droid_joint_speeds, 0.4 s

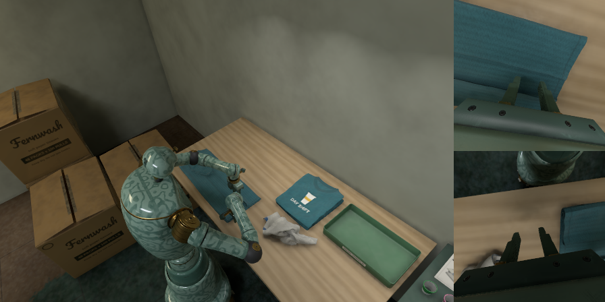R joints 57 41 -75 124 99 -118 107, 346 -150 73, -1 0 -100, -17 98 0, 38. L joints 65 16 -75 88 99 -117 -70, 460 43 70, -1 1 -100, 6 -100 -1, 37. Torso joints 345. Base. Camera -5 -960 1428, 31 68 -67, 84 -52 -14

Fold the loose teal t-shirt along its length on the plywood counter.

[0.04, -0.57, -0.15, -0.33, -0.08, -0.10, 0.49, 0.65, 0.05, -0.53, 0.09, -0.92, -0.25, 0.23, -0.51, 0.66, 0.000, 0.000, 0.000, 0.000]
